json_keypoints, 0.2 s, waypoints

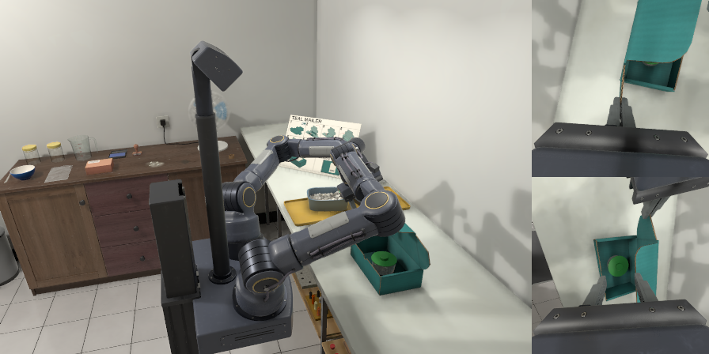R 476 49 239, 38 0 -93, 93 -1 38, 50. L 579 169 182, 28 -31 -91, -96 -14 -25, 1. Base. Camera -96 -1046 935, 19 88 -43, 97 -23 -4
{"right": {"points": [431.2, 49.0, 350.7, 443.8, 49.8, 226.3, 508.7, 49.2, 252.6]}, "left": {"points": [545.1, 205.9, 290.6, 568.8, 167.1, 179.0, 589.3, 170.0, 184.4]}, "base": [0.0, 0.0, 0.000]}

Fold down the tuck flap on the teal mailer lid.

{"right": {"points": [444.5, -11.0, 363.4, 460.5, -7.0, 240.8, 516.4, -7.5, 262.8]}, "left": {"points": [544.7, 204.5, 290.5, 569.5, 165.7, 179.3, 588.6, 168.4, 184.4]}, "base": [0.0, 0.2, 0.000]}
